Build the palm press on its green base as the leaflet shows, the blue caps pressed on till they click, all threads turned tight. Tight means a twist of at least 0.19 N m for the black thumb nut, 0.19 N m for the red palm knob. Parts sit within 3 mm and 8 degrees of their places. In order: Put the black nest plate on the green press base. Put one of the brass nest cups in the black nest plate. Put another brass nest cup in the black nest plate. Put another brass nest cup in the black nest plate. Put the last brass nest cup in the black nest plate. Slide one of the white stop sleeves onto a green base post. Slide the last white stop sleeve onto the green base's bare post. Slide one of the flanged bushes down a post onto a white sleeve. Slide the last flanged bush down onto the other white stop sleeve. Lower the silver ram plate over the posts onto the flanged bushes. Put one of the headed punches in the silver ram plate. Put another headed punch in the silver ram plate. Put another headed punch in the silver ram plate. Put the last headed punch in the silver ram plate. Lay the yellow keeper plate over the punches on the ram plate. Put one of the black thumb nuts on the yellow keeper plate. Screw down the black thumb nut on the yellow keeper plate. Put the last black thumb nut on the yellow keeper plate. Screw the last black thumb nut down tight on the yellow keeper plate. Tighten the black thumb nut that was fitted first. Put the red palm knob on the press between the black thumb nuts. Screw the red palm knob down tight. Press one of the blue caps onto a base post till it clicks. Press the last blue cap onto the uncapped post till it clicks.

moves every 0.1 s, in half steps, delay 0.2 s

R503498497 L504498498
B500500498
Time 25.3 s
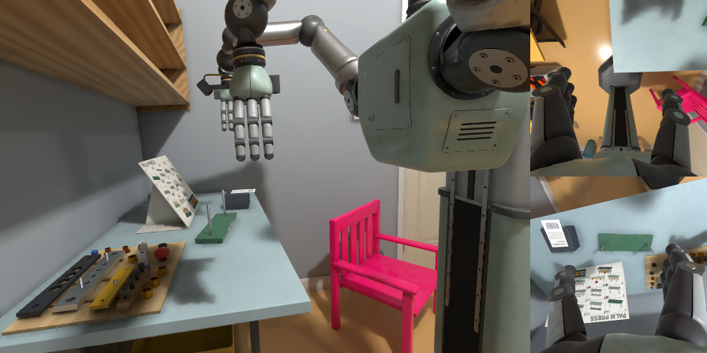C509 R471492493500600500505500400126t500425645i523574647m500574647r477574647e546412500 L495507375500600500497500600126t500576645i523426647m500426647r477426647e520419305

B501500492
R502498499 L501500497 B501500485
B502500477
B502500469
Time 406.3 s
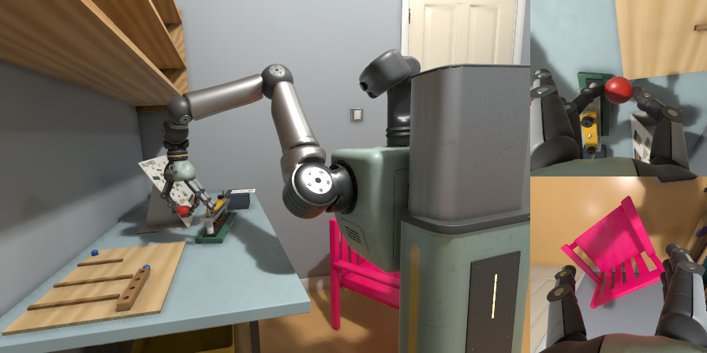C509 R656552544500600500404500472126t500425645i523574647m500574647r477574647e681472473 L436550450500600500400500506038t500528645i523406636m500473647r477412640e514463447

L540484594e520496496
L537492588e513502501
L533500579
L529504569
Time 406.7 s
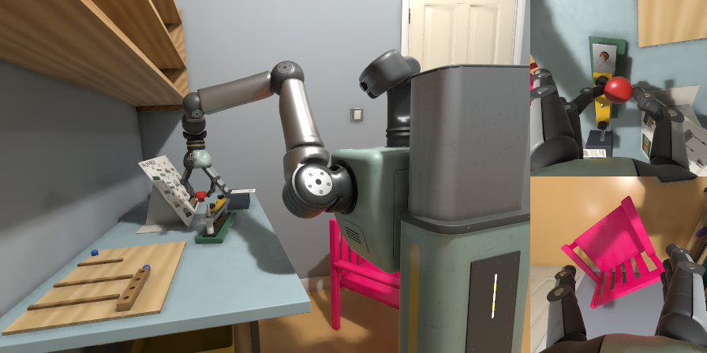C509 R656552544500600500404500472126t500425645i523574647m500574647r477574647e681472473 L445546471500600500400500506038t500528645i523406636m500473647r477412640e519462447

L524506554
L517506543
L512506528
L508504517
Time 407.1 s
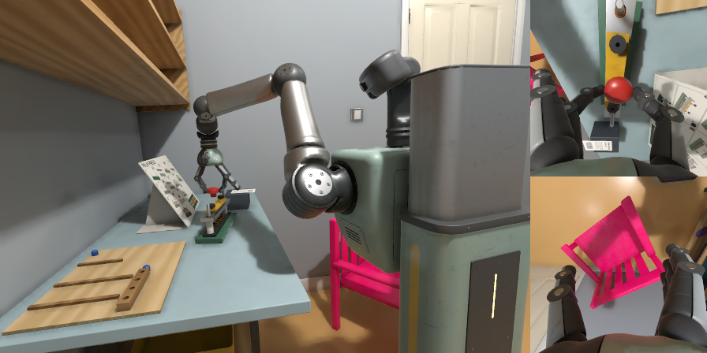C509 R656552544500600500404500472126t500425645i523574647m500574647r477574647e681472473 L451547486500600500400500506038t500528645i523406636m500473647r477412640e519464449

L504502507
hold
hold
hold
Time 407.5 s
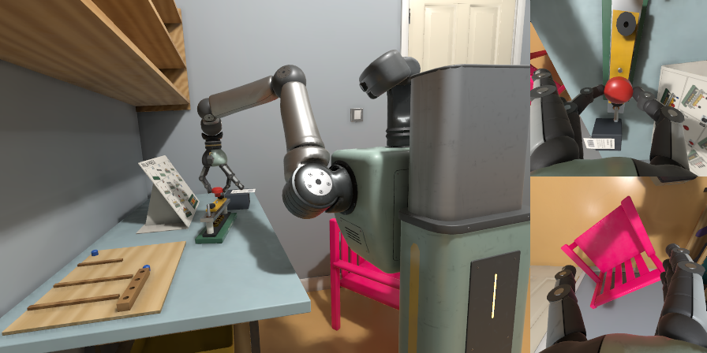C509 R656552544500600500404500472126t500425645i523574647m500574647r477574647e681472473 L453548489500600500400500506038t500528645i523406636m500473647r477412640e519464449

hold
hold
L497498497
hold
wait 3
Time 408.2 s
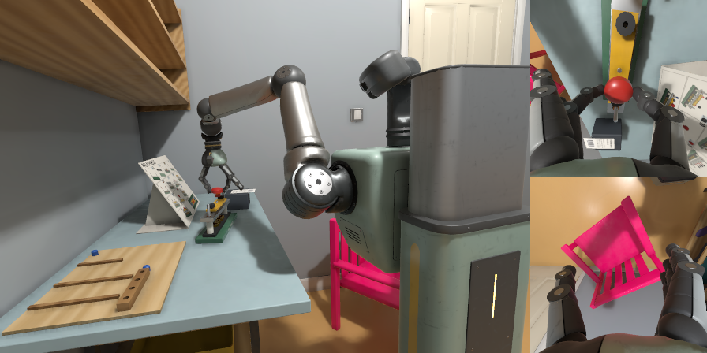C509 R656552544500600500404500472126t500425645i523574647m500574647r477574647e681472473 L453548489500600500400500506038t500528645i523406636m500473647r477412640e519464449

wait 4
L501500494
L500502490
L499502488
L499502488
L499504488
L499504486
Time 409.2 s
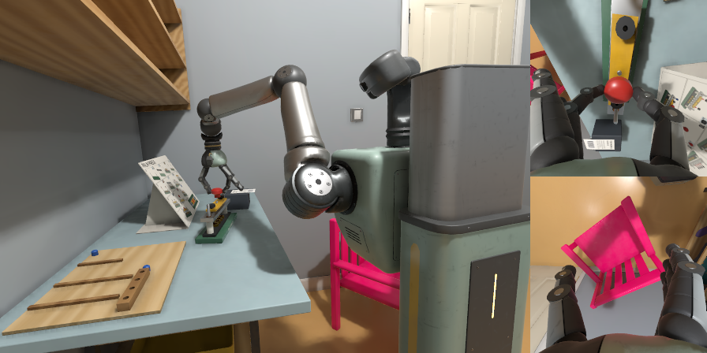C509 R656552544500600500404500472126t500425645i523574647m500574647r477574647e681472473 L453548488500600501400500506038t500528645i523406636m500473647r477412640e520464450

L497504488
L498504490
L500506492498502500500
L501504496
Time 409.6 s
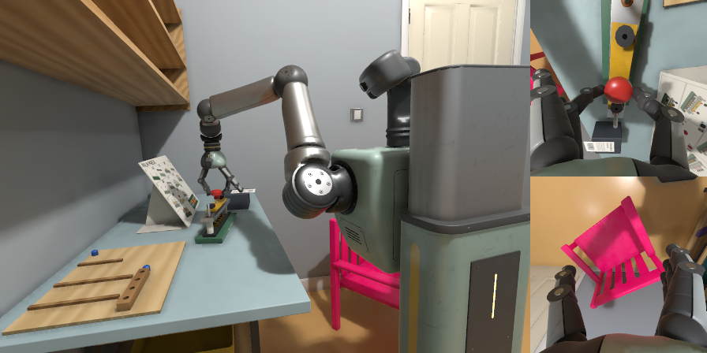C509 R656551544500600500404500472126t500425645i523574647m500574647r477574647e681472473 L452549486500600500400500506038t500528645i523406636m500473647r477412640e521464450

L500504498500500500500
hold
L499504496
L500504498
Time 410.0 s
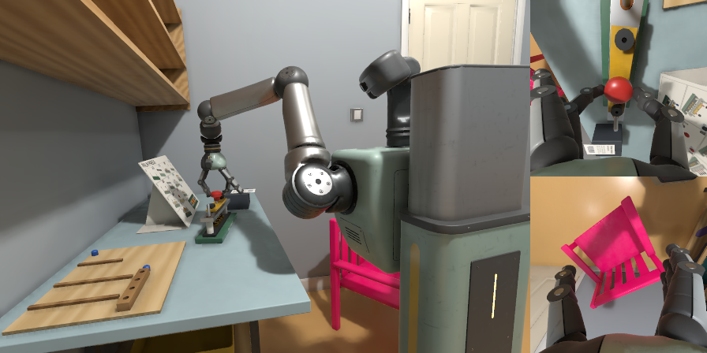C509 R656552544500600500404500472126t500425645i523574647m500574647r477574647e681472473 L452550485500600500400500507038t500528645i523406636m500473647r477412640e521465451

L500504498
L500504498
L500504498
hold
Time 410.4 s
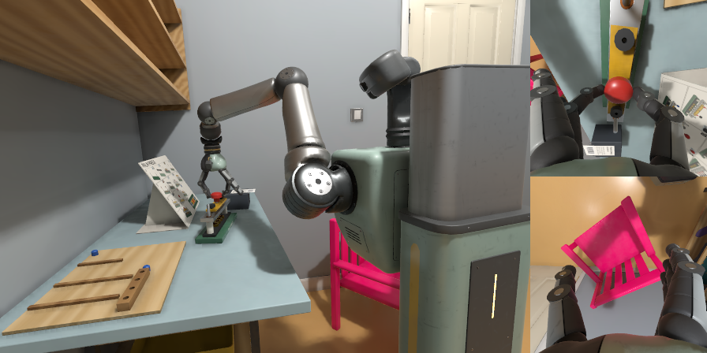C509 R656552544500600500404500472126t500425645i523574647m500574647r477574647e681472473 L452551485500600500400500507038t500528645i523406636m500473647r477412640e521465451

hold
L502500498500504500500
L502500498500514500500
L502500498500552500500
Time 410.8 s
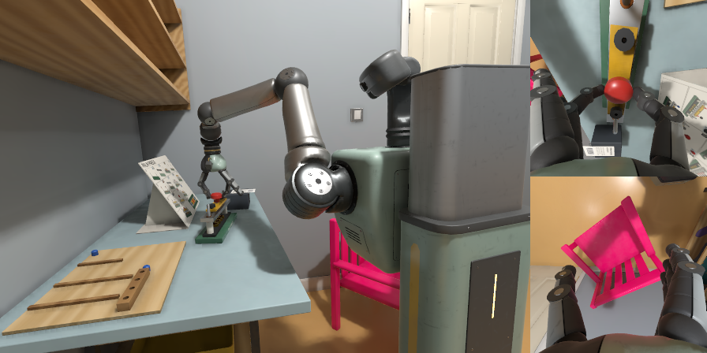C509 R656551544500600500404500472126t500425645i523574647m500574647r477574647e681472473 L452552485500600500400500508038t500528645i523406636m500473646r477412640e521465451

L500500498500590500500
L500500498502604500500
L499500496502608500500e498508511
L500500498500608500500e497502503
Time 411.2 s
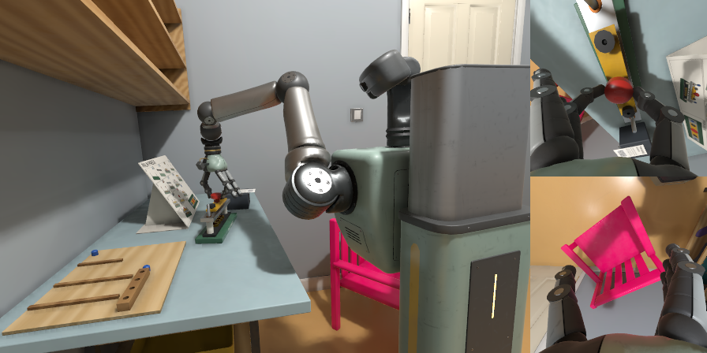C509 R656552544500600500404500472126t500425645i523574647m500574647r477574647e681472473 L452552485500600500421500561037t500529645i523406636m500473646r477412640e522469455

L500500498500610500500e496500501
L498500498500608500500e497502503
L498500498500608500500e496498499
L500500498500612500500
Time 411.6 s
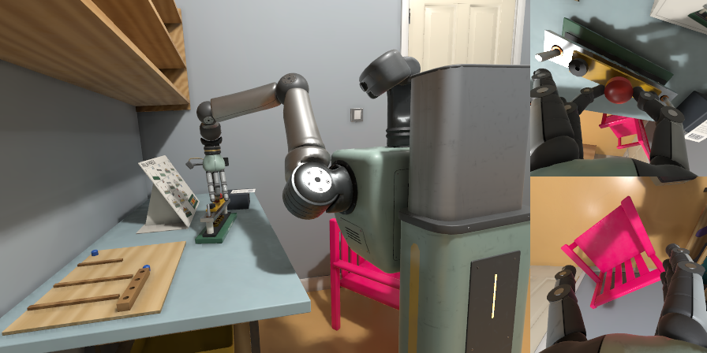C509 R656551544500600500404500472126t500425645i523574647m500574647r477574647e681472473 L452552485500600500490500599037t500529645i523406636m500473646r477412640e522469456

L500500498500612500500e498502500
L498500498500610500500
L498498498502608500500e496500499
L498500498502608500500e498498498
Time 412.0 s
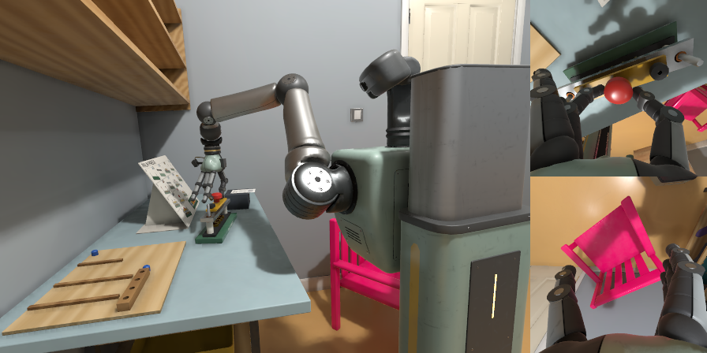C509 R656552544500600500404500472126t500425645i523574647m500574647r477574647e681472473 L452552485500600500567500574038t500528645i523406636m500473647r477412640e522469456

L500500498502604500500e497496495
L500500498500564500500
L500498498500524500500
hold
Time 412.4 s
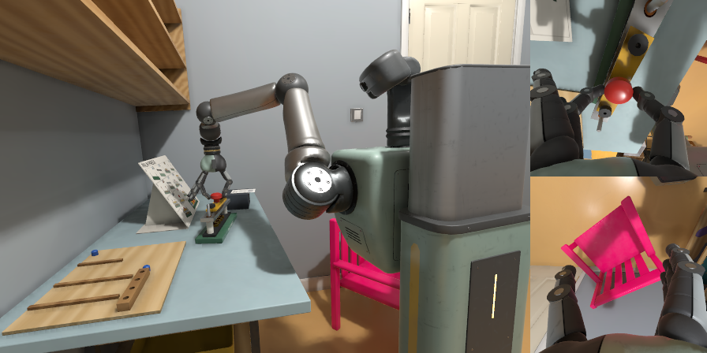C509 R656552544500600500404500472126t500425645i523574647m500574647r477574647e681472473 L452552485500600500599500516037t500528645i523406636m500473646r477412640e522469455

hold
L500498498500498500500t500496499i500501500m500505499r500496497
L498496498500496500500t500499500i500501500m500502500r500498499
L498496498500492500500t500501500i500499500m500499500r500499500
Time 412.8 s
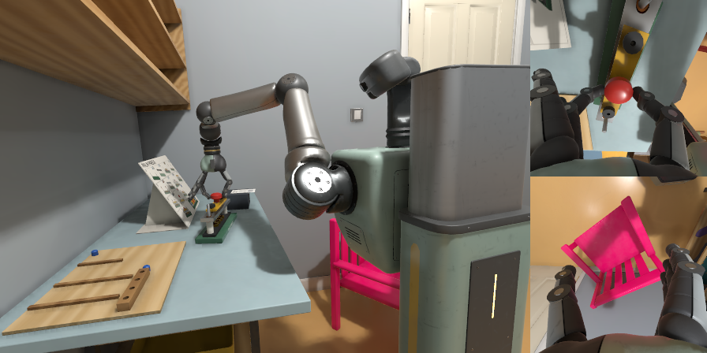C509 R656551544500600500404500472126t500425645i523574647m500574647r477574647e681472473 L452552485500600500599500514038t500528645i523406637m500473647r477412640e522469455

L500498498500484500500
L500498498500452500500t500501500m500499500
L500498498500416500500t500501500m500499500e496482480
L499500496500398500500t500502500m500498500
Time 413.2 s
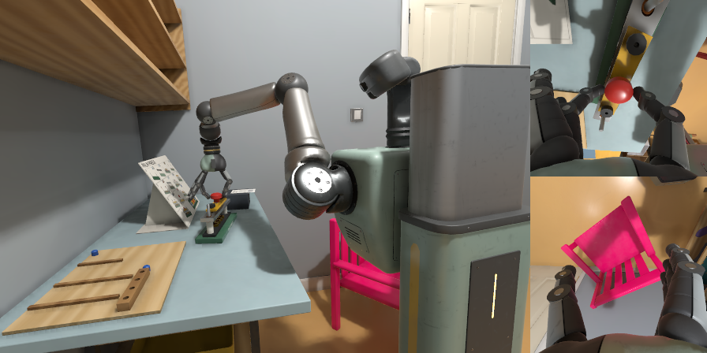C509 R656552544500600500404500472126t500425645i523574647m500574647r477574647e681472473 L452552485500600500595500532041t500530645i523406636m500472647r477412641e521468454

L501500496500396500500t500503500r500499499
L502500498500396500500t500502500e495484477
L502500498500394500500r500497498
L500498498500394502500i500496497r500494496
